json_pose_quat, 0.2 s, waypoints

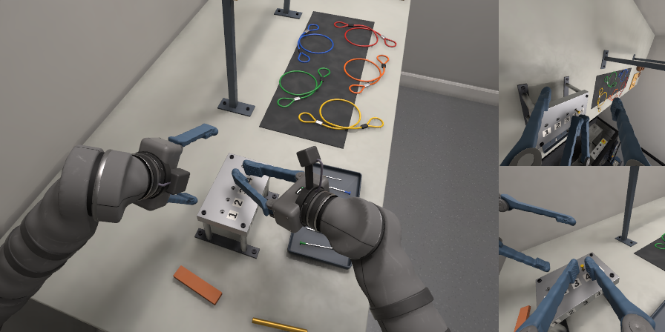R 600 148 140, 27 90 -34, 95 -30 -2, 13. L 566 229 159, 71 1 -71, 71 1 71, 124. Camera 282 -23 650, 53 27 -80, 45 -89 0
{"right": {"position": [0.600, 0.148, 0.140], "rotation": [0.348, -0.663, -0.480, -0.457], "gripper": 0.013}, "left": {"position": [0.566, 0.229, 0.159], "rotation": [0.270, 0.648, 0.658, 0.272], "gripper": 0.124}}

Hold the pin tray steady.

{"right": {"position": [0.609, 0.108, 0.160], "rotation": [0.405, -0.713, -0.425, -0.383]}, "left": {"position": [0.565, 0.228, 0.159], "rotation": [0.270, 0.648, 0.658, 0.273]}}
